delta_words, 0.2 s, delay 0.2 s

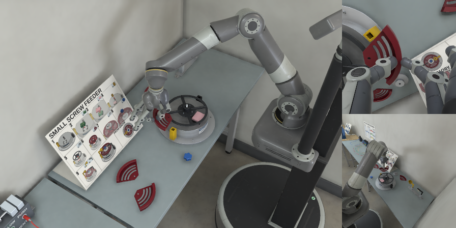R -70 1275 1147, -5 100 2, -94 -4 -33, 6, tips 0 -15 175, 30 98 175, 0 13 177, -30 98 175. Base. Camera 1415, 0 74 68, 100 0 0

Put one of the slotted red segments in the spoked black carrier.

R right 40 up 18 away 97 tipnear 1 cw 33 tipright 1 close 6t500518492i500496502m500470484r500496501 B500500500
